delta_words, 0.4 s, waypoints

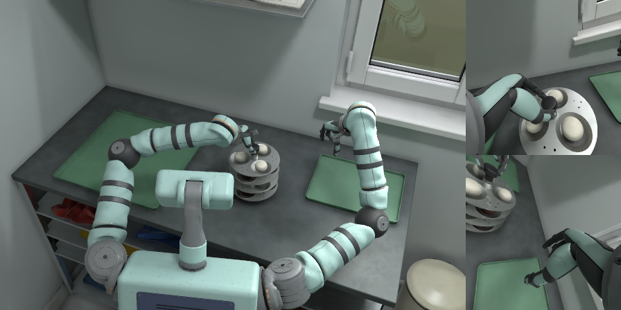R 296 958 1068, 0 100 0, -39 0 92, 42, tips 12 2 104, 13 76 105, 5 36 62. L 61 964 1070, 48 88 1, 1 0 -100, 14, tips 13 -20 104, 13 -56 105, 5 -38 53. Base. Camera 1155, 0 68 73, 100 0 0

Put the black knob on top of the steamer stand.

R right 0 tipaway 0 close 1t500500500i500500500m500500500 L up 2 away 1 tipaway 0 open 2t500501500i500498500m500500501 B500500500
